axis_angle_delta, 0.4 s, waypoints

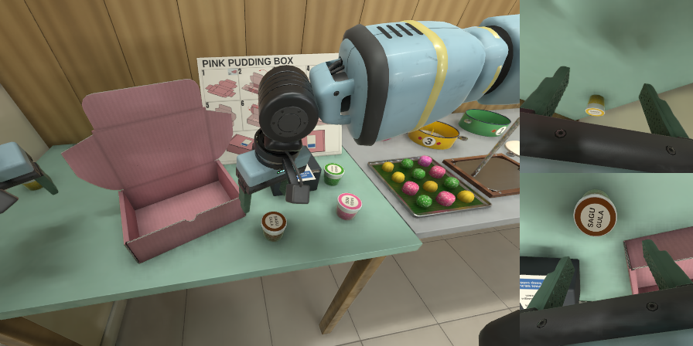R 505 -116 95, 20 5 -98, -24 97 0, 80. L 613 329 108, 38 20 -90, -46 89 0, 82. Base. Head -16 40. Camera 224 -23 406, 73 -21 -64, -28 -96 0

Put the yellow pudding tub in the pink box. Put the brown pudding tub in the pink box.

right position: -1.8 -0.9 -1.0; rotation: -0.36 0.93 -0.12 0.3
left position: 13.0 6.4 -1.6; rotation: 0.36 -0.76 -0.54 9.8
base: 0.0 0.0 0.0
head: 0.1 0.0
